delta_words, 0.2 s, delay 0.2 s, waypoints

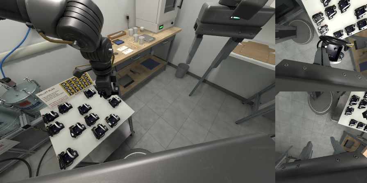R 190 154 239, 0 100 0, -96 0 27, 62. L -139 346 277, -8 100 -1, -12 0 99, 2. Base. Head -10 51. Camera 1463, 0 78 63, 100 0 0

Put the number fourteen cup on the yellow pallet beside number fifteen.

R left 1 tipaway 0 L left 1 ccw 1 close 2 B500500584 E495498
